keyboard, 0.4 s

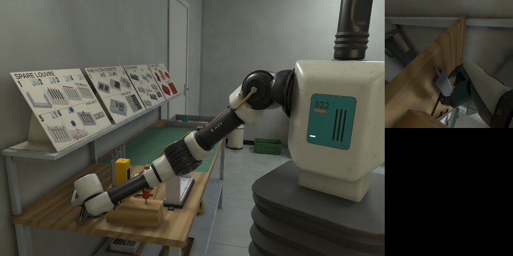R -357 553 1014, 30 63 72, -95 14 27, 33, tips 15 13 125, 15 80 126, 7 43 74, -10 40 66, -22 39 60. Base. Camera 580, 1 23 97, 100 -2 0

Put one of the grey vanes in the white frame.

> a1 f5 x1
